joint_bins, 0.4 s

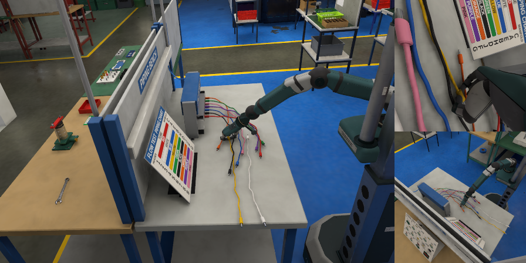R joints -71 67 64 5 -37, 308 710 -1, 41 7 -91, -18 98 0, 2, tips 17 34 106, 19 58 107, 7 43 65. Torso joints 680. Base. Camera -1032 819 964, 83 4 -55, -1 -100 -9

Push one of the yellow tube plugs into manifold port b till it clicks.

128 99 147 138 128 0 128 131 127 128 125 127 128 129 126 128 128 128 128
